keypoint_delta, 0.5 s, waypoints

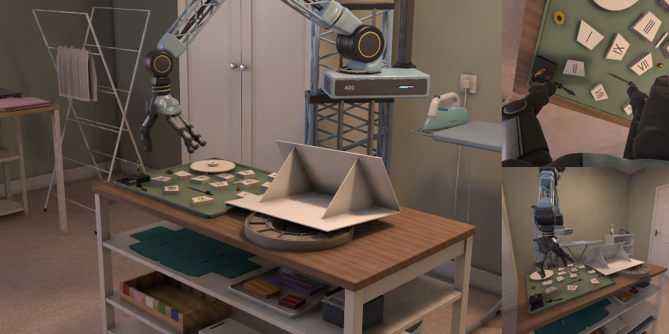R -282 570 2371, 6 100 -2, 92 -6 -38, 133, tips 0 -66 176, 30 121 160, 0 90 178, -30 124 157. Base. Camera 708, 0 26 97, 100 0 0

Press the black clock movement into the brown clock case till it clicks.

R400540542508501503492501491t500497500i500503497m500492500r500500500 B500500500
